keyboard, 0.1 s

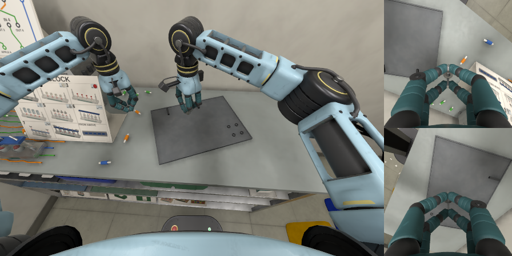R -13 335 359, 0 100 0, -53 0 85, 0, tips 19 -7 130, 19 7 131, -19 5 130, -19 -4 130. L -238 335 365, 1 100 0, -89 1 -45, 0, tips 19 7 130, 19 -7 131, -19 -7 131, -19 7 131. Base. Head 0 52. Camera 554, 0 79 61, 100 0 0

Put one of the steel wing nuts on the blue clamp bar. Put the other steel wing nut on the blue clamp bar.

R> a1 L> a1 B 3 24 0.8
